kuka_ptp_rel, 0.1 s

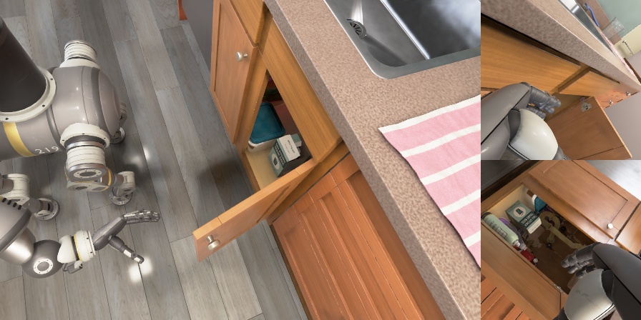R joints -14 17 33 76 144 -56 142, 325 -485 596, 87 -46 -20, 43 89 -16, 81, tips 13 -11 103, 17 89 104, 4 90 105, -11 90 102, -23 86 87. L joints 26 31 -5 119 89 -62 44, 537 86 853, -29 -95 -14, -92 23 32, 81, tips 13 10 103, 18 -89 104, 3 -89 105, -11 -90 102, -24 -88 86. Torso joints 140. Camera 426 -619 1299, 21 37 -91, 96 -25 12

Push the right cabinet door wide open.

END
